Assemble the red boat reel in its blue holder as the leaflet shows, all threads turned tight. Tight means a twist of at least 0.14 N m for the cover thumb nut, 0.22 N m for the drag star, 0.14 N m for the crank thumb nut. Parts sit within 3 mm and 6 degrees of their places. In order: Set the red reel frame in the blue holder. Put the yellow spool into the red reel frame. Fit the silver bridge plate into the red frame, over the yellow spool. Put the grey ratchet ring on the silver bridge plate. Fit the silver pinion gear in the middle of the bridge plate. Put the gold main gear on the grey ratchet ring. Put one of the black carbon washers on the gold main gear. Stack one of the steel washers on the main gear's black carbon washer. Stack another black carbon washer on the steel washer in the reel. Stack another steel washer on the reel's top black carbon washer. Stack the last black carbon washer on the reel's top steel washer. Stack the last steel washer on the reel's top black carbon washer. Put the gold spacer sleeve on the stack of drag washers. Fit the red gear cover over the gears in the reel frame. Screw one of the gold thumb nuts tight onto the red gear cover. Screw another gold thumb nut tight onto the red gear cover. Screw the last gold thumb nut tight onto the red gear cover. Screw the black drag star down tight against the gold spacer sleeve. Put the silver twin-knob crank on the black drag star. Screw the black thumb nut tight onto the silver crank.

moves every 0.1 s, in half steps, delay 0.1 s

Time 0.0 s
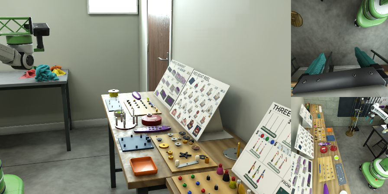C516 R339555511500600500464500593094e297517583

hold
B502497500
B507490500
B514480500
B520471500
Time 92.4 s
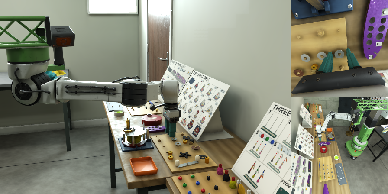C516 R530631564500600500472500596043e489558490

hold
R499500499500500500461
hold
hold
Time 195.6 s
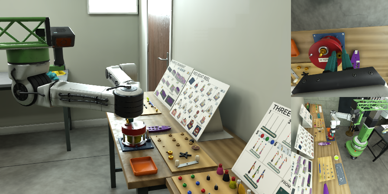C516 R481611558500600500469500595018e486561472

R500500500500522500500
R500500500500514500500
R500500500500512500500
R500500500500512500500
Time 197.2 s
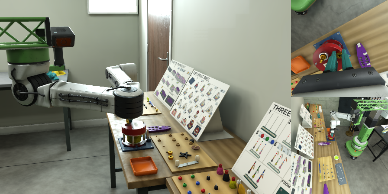C516 R481611558500600500510500600018e486562472

R500500500500528500500
R500500500500528500500
R499500499500522500500
R499500499500514500500
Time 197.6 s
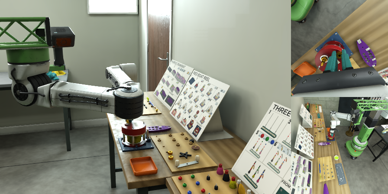C516 R481611558500600500526500597017e486562473

R500500500500494500500
hold
hold
hold
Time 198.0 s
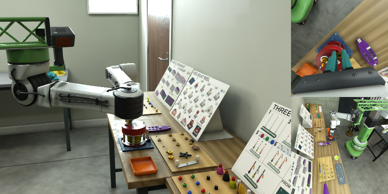C516 R481611558500600500527500596017e486562472

hold
R500500500500498500513
hold
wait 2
R499498501
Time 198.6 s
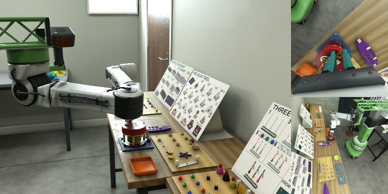C516 R481611558500600500527500596030e486562473

hold
R500498500
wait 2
R500498500
R500484500
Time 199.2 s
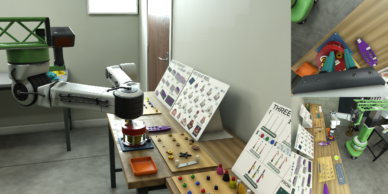C516 R481610558500600500527500596030e486562473

R501462499500498500500
R511446491500484500500
R526444475500462500500
R543458458500438500500e485442454
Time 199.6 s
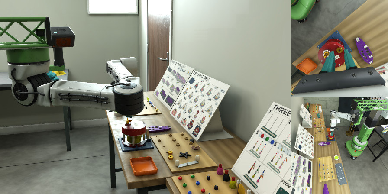C516 R483601556500600500514500599030e486557471

R559480448500418500500e482460448
R567498439500406500500e481498450
R568516438500400500500e481528450
R568526438500400500500
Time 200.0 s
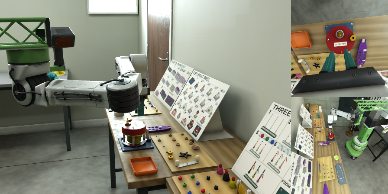C516 R496600544500600500452500588030e482554460

R568532438499402499500
R567536439499402499500e483528468
R565540440499404499500e483524471
R565546440500404500500e483524474
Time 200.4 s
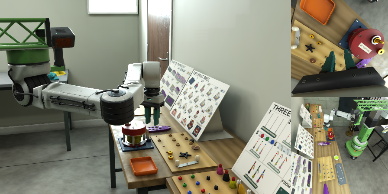C516 R510607531500600500407500537030e478561453

R565552440500406500500e485524478
R564560442500406497500e486528482
R553560451500420497500e490526488
R538550464500442497500e491518489
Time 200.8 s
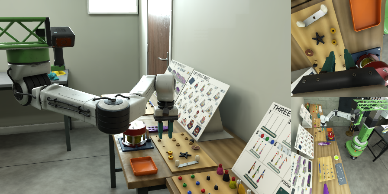C516 R523619520500600500403500474030e475566448

R523538481500466500500
R511524491500484500500
R503512497
R500504500
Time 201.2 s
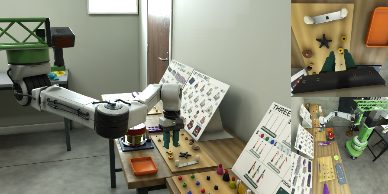C516 R526625517500600500409500459030e474568448

hold
hold
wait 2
R496518499
R494534497
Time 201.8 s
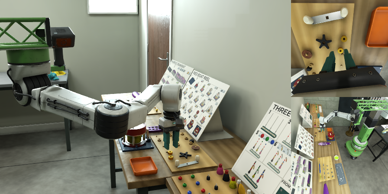C516 R526625517500600500409500459030e474569448

R494538497
R499526499
R499514499
hold
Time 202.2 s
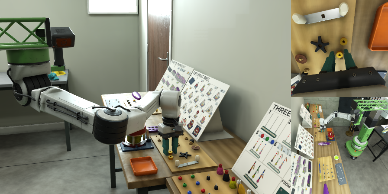C516 R525632516500600500409500459030e473573448

hold
hold
R500498500500500500470
hold
hold
R500500500
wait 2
